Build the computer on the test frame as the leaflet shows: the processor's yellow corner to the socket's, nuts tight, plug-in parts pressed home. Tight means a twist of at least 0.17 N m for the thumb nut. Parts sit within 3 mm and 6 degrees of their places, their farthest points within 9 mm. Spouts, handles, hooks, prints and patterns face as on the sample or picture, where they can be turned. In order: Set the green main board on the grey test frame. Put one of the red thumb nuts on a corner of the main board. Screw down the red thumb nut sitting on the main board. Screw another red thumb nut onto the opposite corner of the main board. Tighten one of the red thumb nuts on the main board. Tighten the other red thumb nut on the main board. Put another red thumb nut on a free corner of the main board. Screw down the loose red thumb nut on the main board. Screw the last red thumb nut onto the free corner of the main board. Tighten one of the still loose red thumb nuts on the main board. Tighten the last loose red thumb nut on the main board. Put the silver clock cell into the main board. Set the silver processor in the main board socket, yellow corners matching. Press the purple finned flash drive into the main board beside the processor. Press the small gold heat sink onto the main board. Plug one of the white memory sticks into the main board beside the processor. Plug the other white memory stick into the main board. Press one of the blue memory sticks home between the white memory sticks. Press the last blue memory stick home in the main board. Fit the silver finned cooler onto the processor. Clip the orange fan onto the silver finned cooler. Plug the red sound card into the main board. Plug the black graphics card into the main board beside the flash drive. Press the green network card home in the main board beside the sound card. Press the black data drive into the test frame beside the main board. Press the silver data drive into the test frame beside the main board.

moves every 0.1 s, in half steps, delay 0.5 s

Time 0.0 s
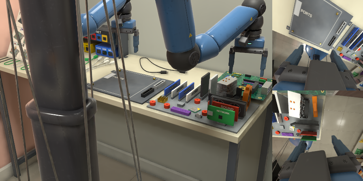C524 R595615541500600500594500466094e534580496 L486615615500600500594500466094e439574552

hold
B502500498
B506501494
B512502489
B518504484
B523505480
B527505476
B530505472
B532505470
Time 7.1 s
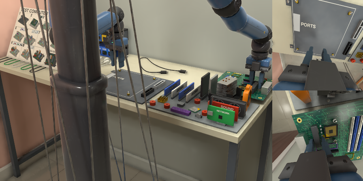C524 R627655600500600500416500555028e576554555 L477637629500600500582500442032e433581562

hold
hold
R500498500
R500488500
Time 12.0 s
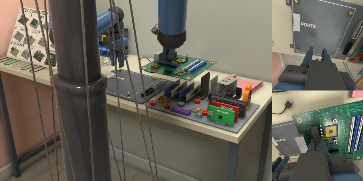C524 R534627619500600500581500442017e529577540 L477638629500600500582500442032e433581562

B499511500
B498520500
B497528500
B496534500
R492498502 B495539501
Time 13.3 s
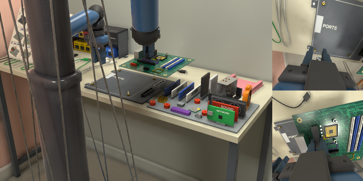C524 R507627634500600500581500442017e500577556 L450637644500600500582500442032e404581578

B496534500
B497528500
B498521500
B499513500
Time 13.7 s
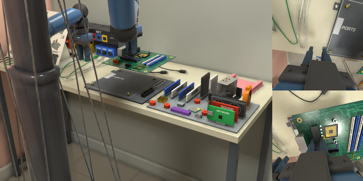C524 R488627645500600500582500442017e482577566 L431638655500600500582500442032e385581589

hold
hold
hold
hold
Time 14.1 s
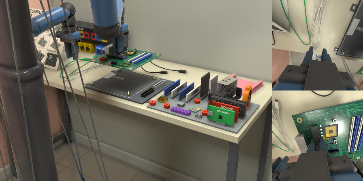C524 R475627652500600500581500442017e470577573 L418638662500600500582500442032e373581595

hold
hold
R497512501 B500500500
R501528498
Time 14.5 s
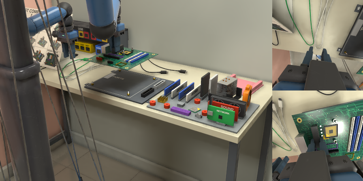C524 R473627653500600500581500442017e469577573 L416638663500600500582500442032e373581596

R503544495
R503554495
R500558496
R499556497
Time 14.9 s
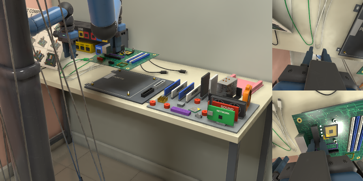C524 R473627653500600500581500442017e469577573 L416637663500600500582500442032e373581596

R499550497
R499542497
R501524498498500499500
R501508498
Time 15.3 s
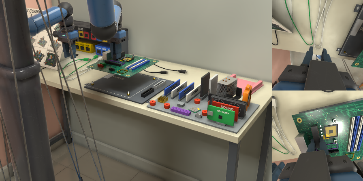C524 R474639652500600500582500442017e469578572 L417637663500600500582500442032e373581596

R500500500
hold
hold
hold
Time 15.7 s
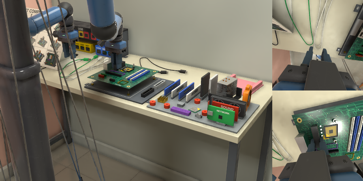C524 R474650651500600500582500442017e469577573 L416638663500600500582500442032e373581596

hold
R498502499
R497504501500498500500
R497506501
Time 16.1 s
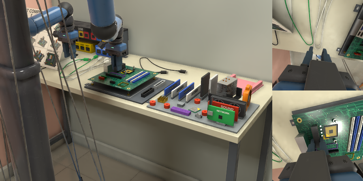C524 R474651652500600500582500442017e469577573 L416637663500600500582500442032e373581596

R498508499500500500500
R498508499
R500506500
R500506500
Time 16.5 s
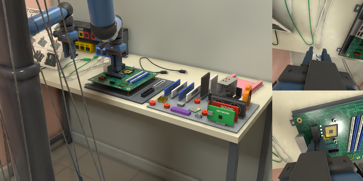C524 R474651652500600500582500443017e469577573 L416637663500600500582500442032e373581596

R501508498
R501510498
R500510500
hold
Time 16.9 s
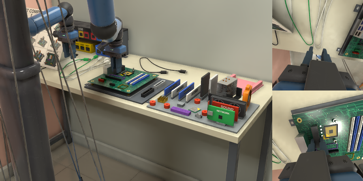C524 R473654652500600500582500443017e469577574 L416637663500600500582500442032e373581596

hold
hold
R500498500
hold
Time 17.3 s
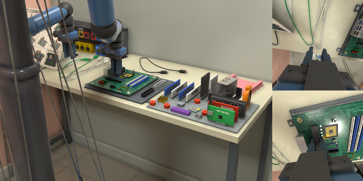C524 R473656652500600500582500443017e469577575 L416637663500600500582500442032e373581596

hold
hold
hold
hold
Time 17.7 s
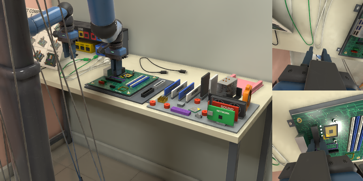C524 R473656652500600500582500443017e469577575 L416638663500600500582500442032e373581596

hold
hold
R500500500500500500514
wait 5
R499496497
R499484497
R502468497
R509454489500496500500
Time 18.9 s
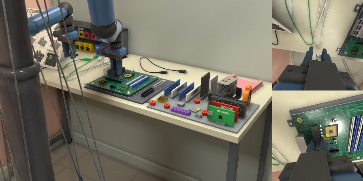C524 R473656652500600500582500443031e469577575 L416637663500600500582500442032e373581596

R521450475500488500500
R545468450500478500500
R567488428500468500500
R578500413500462500500
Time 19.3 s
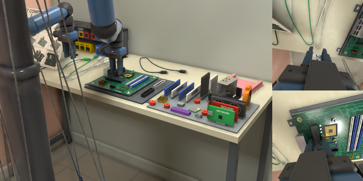C524 R473654652500600500582500443031e469577573 L416637663500600500582500442032e373581596

R581502411500460500500
R581502411499460497500
R581502411499458497500
R581502411498458499500
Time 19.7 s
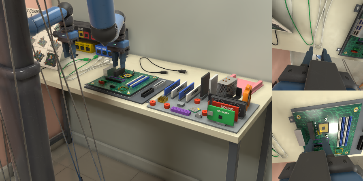C524 R481645644500600500588500453031e471580562 L416638663500600500582500442032e373581596

R582502409498460499500
R582502409499460497500
R582504409499460497500
R584504410499458497500
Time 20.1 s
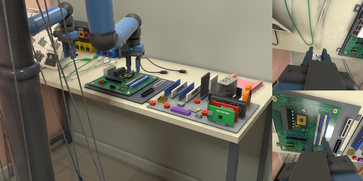C524 R499645624500600501598501482031e469582548 L417637663500600500582500442032e373581596

R584502410498458499500
R584502410497460498500
R582502409498460496500
R582502409499458497500
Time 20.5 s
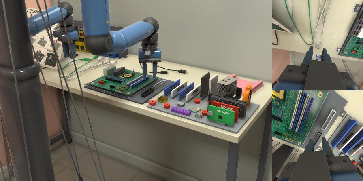C524 R517646604499600501599501514031e466582542 L416637663500600500582500442032e373581596

R584502410498458499500
R585502408498460499500
R581504411498462499500
R573510422498466499500
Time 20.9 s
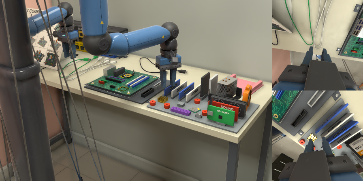C524 R535646584499600501590500544031e467582544 L416637663500600500582500442032e373581596

R558520439498472499500
R535534463498482499500
R517538482499492497500
R506526494
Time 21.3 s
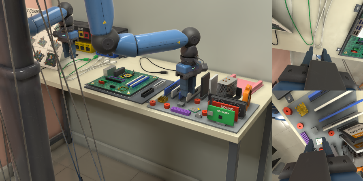C524 R553647564499600501572500570031e477582546 L416637663500600500582500442032e373581596

R501512498498500499500
R500504500
hold
hold
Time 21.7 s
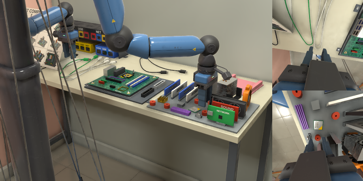C524 R564653553499600501558500581031e486580545 L417637663500600500582500442032e373581596

hold
hold
R499510502500498500500
R499518506
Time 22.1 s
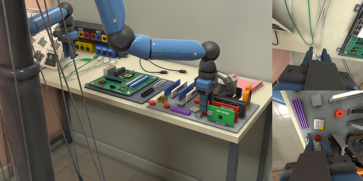C524 R564655552500600500558500582031e486580546 L416637663500600500582500442032e373581596

R500518504
R500514500
hold
hold
R500500500
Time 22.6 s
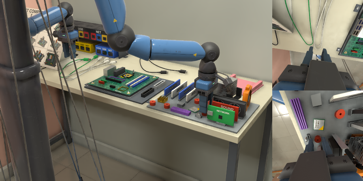C524 R564657553500600500557500582031e487580546 L416637663500600500582500442032e373581596

hold
R500500500500500500485
hold
hold
hold
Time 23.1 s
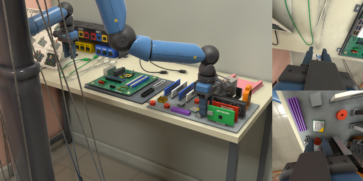C524 R564659553500600500557500582031e487580546 L416637663500600500582500442032e373581596

R500496500
R499482502500500500492
R493468505
R474464517
R449466533
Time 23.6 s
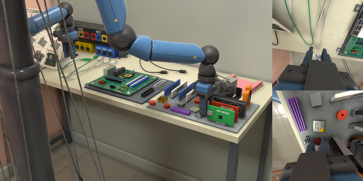C524 R564660553500600500557500582023e487580546 L416637663500600500582500442032e373581596

R423476550
R407490562500500500500
R399496567
R398496566
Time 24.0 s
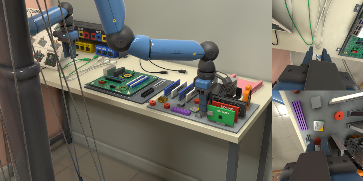C524 R561654555500600500557500582023e483581546 L417637663500600500582500442032e373581596

R399496567
R399498567
R399498567
R398496568
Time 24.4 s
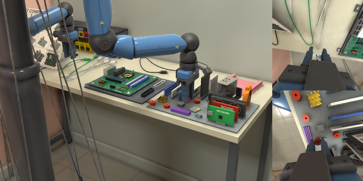C524 R542650567501600499557500582023e466582544 L416637663500600500582500442032e373581596

R397496567
R397498567
R399496567
R399496567
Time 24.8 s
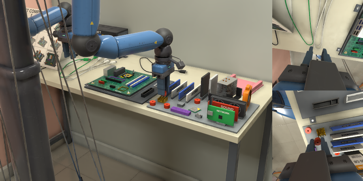C524 R520649582501600499557500582023e456581535 L416637663500600500582500442032e373581596

R398496568
R398496568
R398496568
R397496570
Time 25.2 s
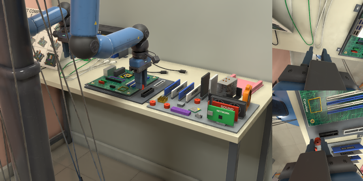C524 R497648597501600499557500582023e459580527 L416637663500600500582500442032e373581596

R397496570
R399496567501502503500
R408500560
R422504552
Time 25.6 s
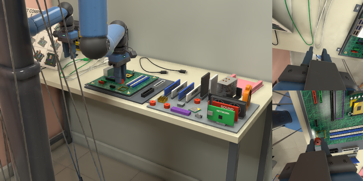C524 R475647611501600500557500582023e467581532 L416637663500600500582500442032e373581596

R450518536
R473532519
R489526507
R499514502
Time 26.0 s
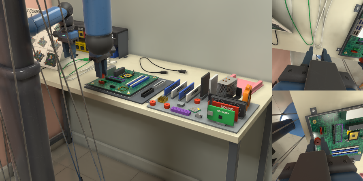C524 R453647625501600500558500582023e467582547 L416637663500600500582500442032e373581596

hold
hold
hold
hold
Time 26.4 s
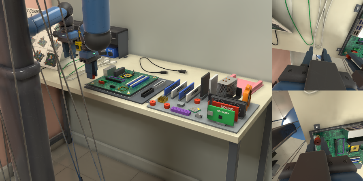C524 R446652631500600500558500582023e465581554 L416637663500600500582500442032e373581596

hold
R498502499
R498504499
R500506500
R500508500
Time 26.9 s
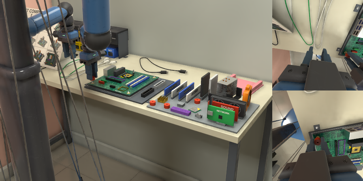C524 R446653631500600500558500582023e465581554 L416637663500600500582500442032e373581596

R500508500
R500508500
R500508500
R500508500
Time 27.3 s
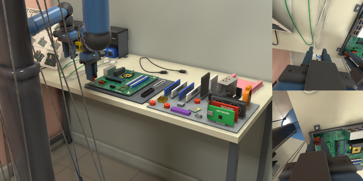C524 R446653631500600500558500582023e465581554 L416637663500600500582500442032e373581596

R500506500
R500504500
hold
hold
